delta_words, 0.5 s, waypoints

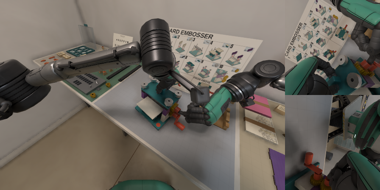R 140 285 189, -73 55 39, -34 20 -92, 0, tips 21 44 80, 18 48 125, 6 44 74, -10 40 66, -22 39 60. L 72 250 267, -19 96 23, -74 2 -68, 10, tips 15 -34 123, 23 -58 123, 10 -58 125, -10 -42 56, -22 -42 51. Base. Head 0 32. Camera 386, 0 72 69, 100 0 0

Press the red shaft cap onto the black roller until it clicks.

R left 9 away 11 tipaway 0t500499500i500500500m500500500r500500500l500500501 L left 1 down 10 near 1 tipnear 1 tipleft 1 close 10t505466483i498512496m495519490r499500500l500500500 B500500500 E501500
